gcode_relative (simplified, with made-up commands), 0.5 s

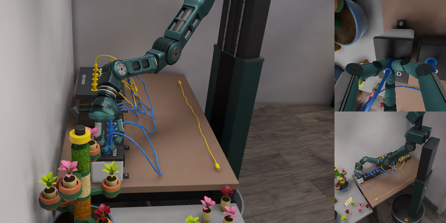R 614 308 896, 4 30 -95, -77 -60 -22, 8, tips 0 -14 151, 10 6 150, -10 6 151. Base. Camera 954 1228 1529, -46 -77 -45, -88 47 8

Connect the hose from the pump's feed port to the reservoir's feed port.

G91 G1 X0.0 Y0.0 Z0.0 A0.0 B0.0 C0.0 S25.0
M100 (thumb) 0.0 -16.3 4.6
M100 (index) 17.6 10.5 6.6
M100 (middle) -17.4 10.4 5.9
